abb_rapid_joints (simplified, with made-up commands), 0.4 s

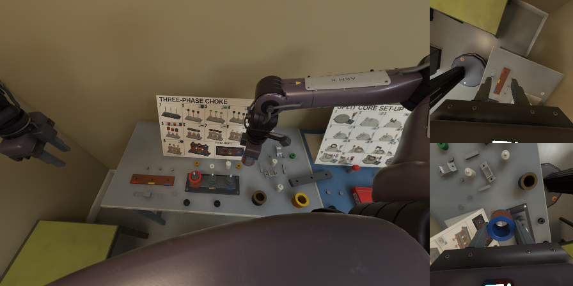R joints 104 54 -117 121 -73 -1 96, 394 -221 179, 1 -1 -100, -86 51 -1, 53. L joints 136 61 -132 104 -84 19 35, 456 355 314, 0 0 -100, 100 -2 0, 41. Torso joints 871. Base. Camera 126 -17 711, 55 -14 -82, -24 -97 0
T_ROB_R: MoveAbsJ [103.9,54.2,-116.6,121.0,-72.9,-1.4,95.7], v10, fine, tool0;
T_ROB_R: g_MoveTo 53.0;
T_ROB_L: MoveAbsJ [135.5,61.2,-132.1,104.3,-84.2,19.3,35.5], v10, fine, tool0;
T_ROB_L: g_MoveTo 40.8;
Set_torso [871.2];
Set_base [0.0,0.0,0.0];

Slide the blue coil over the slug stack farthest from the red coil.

T_ROB_R: MoveAbsJ [102.5,42.3,-113.5,125.4,-72.4,-1.2,99.4], v300, fine, tool0;
T_ROB_R: g_MoveTo 43.3;
T_ROB_L: MoveAbsJ [135.6,61.3,-132.1,104.4,-84.2,19.3,35.5], v10, fine, tool0;
